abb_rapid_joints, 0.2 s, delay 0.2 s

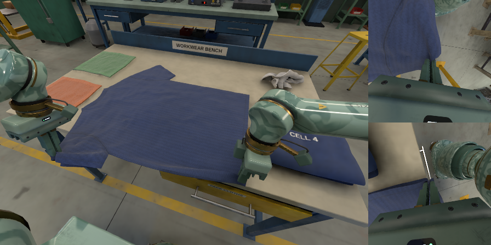R joints 106 26 -104 113 -107 95 -35, 385 -77 863, -24 -1 -97, -97 -1 24, 5. L joints -34 77 50 130 159 -153 7, 269 437 911, -33 0 -95, -95 -1 33, 3. Torso joints 239. Base. Head 19 49. Camera 184 25 1270, 62 21 -75, 32 -95 0
T_ROB_R: MoveAbsJ [105.8,26.4,-103.6,113.3,-106.6,94.7,-35.1], vmax, fine, tool0;
T_ROB_R: g_MoveTo 5.0;
T_ROB_L: MoveAbsJ [-33.8,76.6,50.2,129.6,159.4,-153.2,7.2], vmax, fine, tool0;
T_ROB_L: g_MoveTo 3.4;
Set_torso [239.2];
Set_base [0.0,0.0,0.0];
Set_head [18.8,48.7];

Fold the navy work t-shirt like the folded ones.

T_ROB_R: MoveAbsJ [105.3,27.5,-102.8,118.9,-106.1,94.9,-30.8], vmax, fine, tool0;
T_ROB_R: g_MoveTo 6.6;
T_ROB_L: MoveAbsJ [-56.6,76.1,71.3,132.4,163.3,-152.1,6.4], vmax, fine, tool0;
T_ROB_L: g_MoveTo 2.8;
Set_base [-0.1,-0.1,0.0];
